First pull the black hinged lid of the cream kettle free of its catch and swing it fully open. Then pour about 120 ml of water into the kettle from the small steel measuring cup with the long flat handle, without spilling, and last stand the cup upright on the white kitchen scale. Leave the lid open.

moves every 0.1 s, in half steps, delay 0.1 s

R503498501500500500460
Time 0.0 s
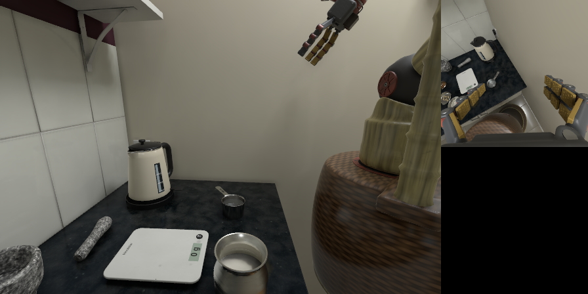C515 R572473434447578533556503583132e604405309

R496500502500500500460
R487502502501498502460
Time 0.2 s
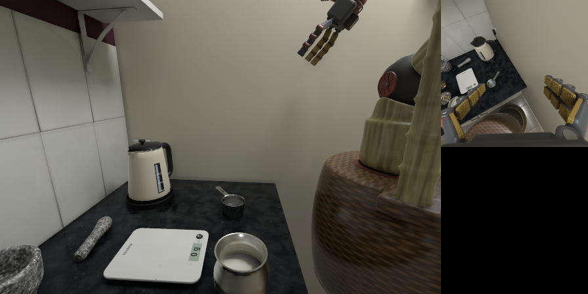C515 R572473434447578533556503583132e604405309

R472508502504494503500
R453514503504492503500
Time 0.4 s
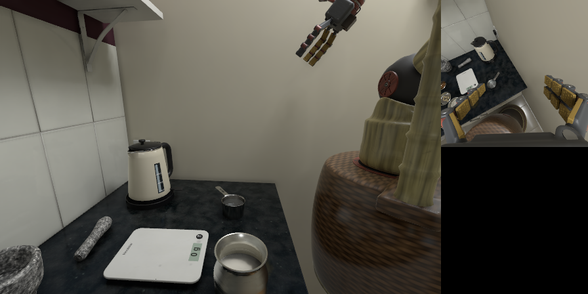C515 R570474435447578533555503583131e605405310

R430520503506490504460
R412526502507486505460
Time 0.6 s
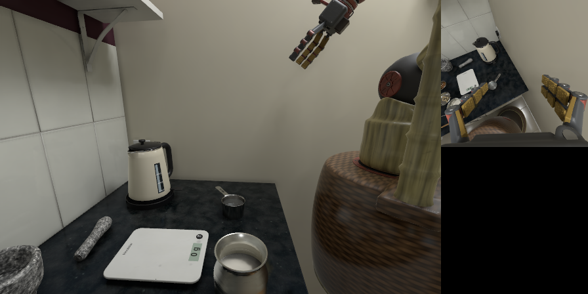C515 R561477435445577532551501586115e614404312

R401530501508484507460
R392532501508484507460
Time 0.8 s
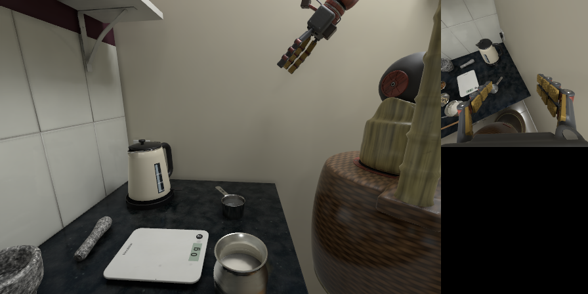C515 R551480435442575531546500589097e622403318

R389534500510484506460
R389534500511482508460
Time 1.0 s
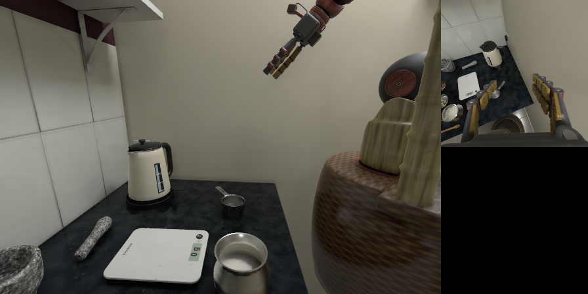C515 R539484435439573530541497591078e627400328

R391534499509482509466
R392534497509484509500
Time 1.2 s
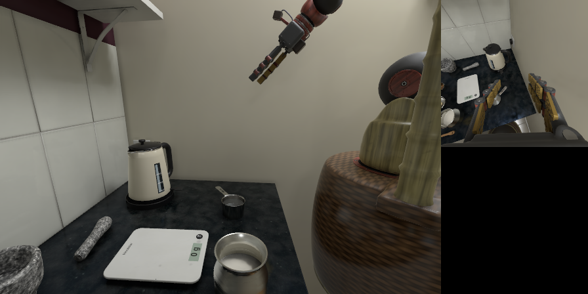C515 R527488435435571528535495594060e627399338

R391534495509484509500
R393534494511484508500
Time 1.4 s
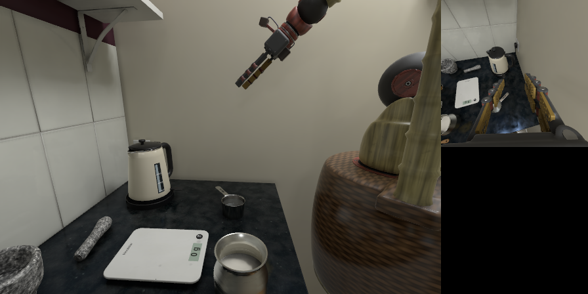C515 R518491435433569527531493595046e626398343

R395536495510484506500
R395536493508482507500
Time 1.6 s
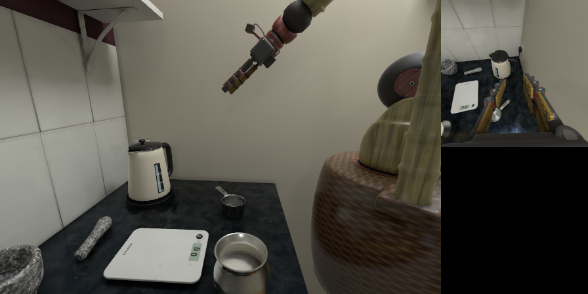C515 R506495435430567525525490596044e621398352

R395536493509482509500
R396534492509484509500
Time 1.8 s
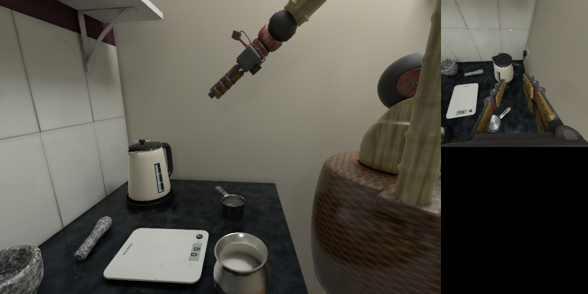C515 R495499435428566522519488597044e615401359

R398534492509484509500
R396534492511484508500
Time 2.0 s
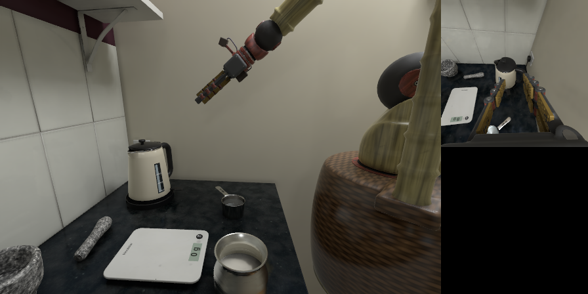C515 R480504434424563519512485598044e605408368

R396536492510484506500
R397536490508484507500
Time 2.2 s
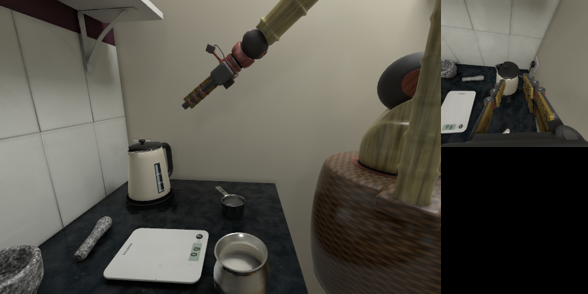C515 R469509433423561517507482598044e598413373

R400538491508484507500
R403540492509486509500
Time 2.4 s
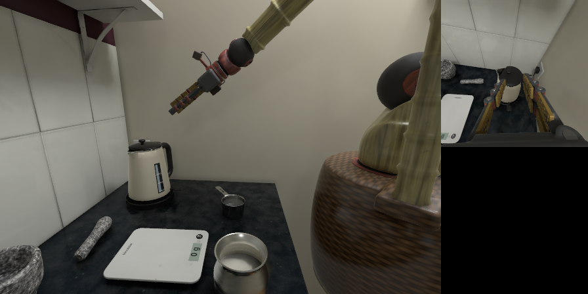C515 R458514432421559513501479598044e590419377

R413540491508488507500e429560532
R428544493505490506500e429544532
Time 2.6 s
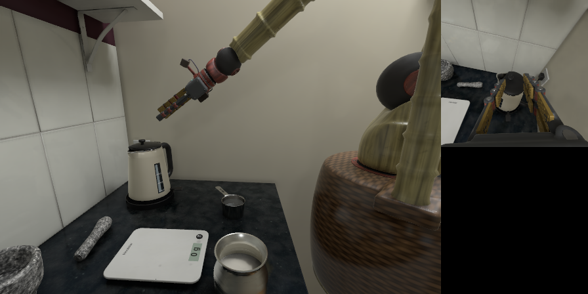C515 R450517432419558512498477597044e586422378

R445540496504492505500e436534529
R462538500503496505500e451532522
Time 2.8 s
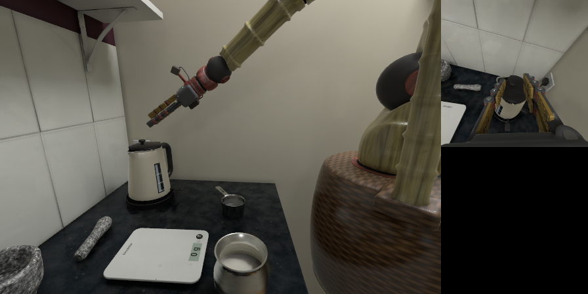C515 R441524431418557509494475597044e576428383

R480524501
R494516501
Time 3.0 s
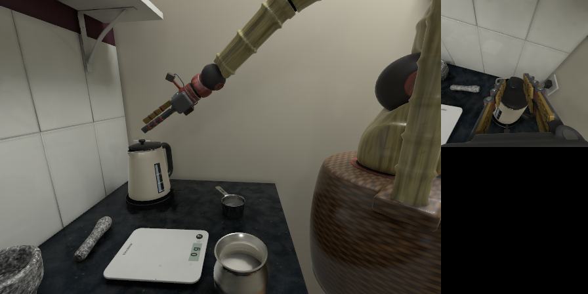C515 R438527431418556509494475597044e573430384

R500504500501500502500
R503500501
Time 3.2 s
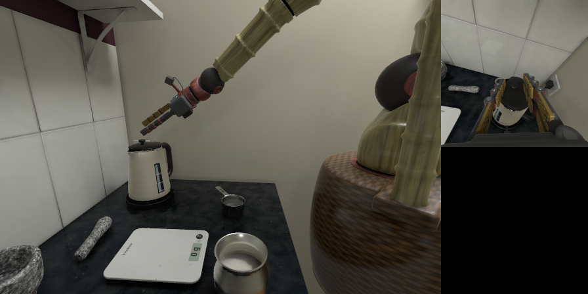C515 R437528431417555509494475596044e573432384

hold
hold
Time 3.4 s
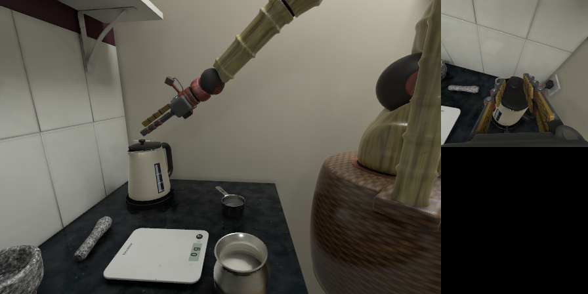C515 R437528431417555509494474596044e572432384

hold
hold
